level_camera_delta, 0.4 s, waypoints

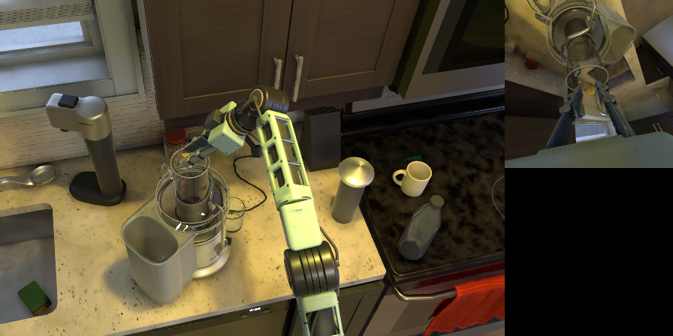R -97 1089 848, -61 79 11, -19 -1 -98, 32. Base. Camera 1553, 4 80 60, 100 -5 0

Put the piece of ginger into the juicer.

R500518499500500500510 B500500500
